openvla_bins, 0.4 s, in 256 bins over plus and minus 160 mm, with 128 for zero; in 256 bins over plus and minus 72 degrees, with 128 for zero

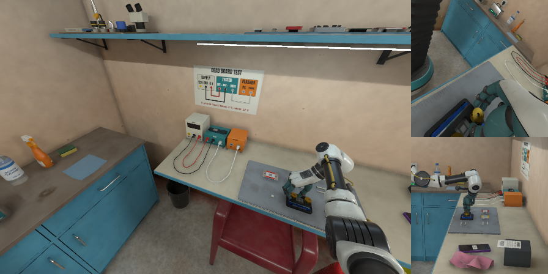R 395 258 691, 0 83 56, -100 -4 7, 28, tips 14 26 124, 24 68 125, 6 69 125, -10 40 66, -21 39 60. Base. Camera 653, 0 -82 -57

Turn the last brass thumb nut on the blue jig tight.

127 128 127 128 125 126 73 128 128 128 128 128 128 128 128 128 128 128 128 128 128 128 128 128 128
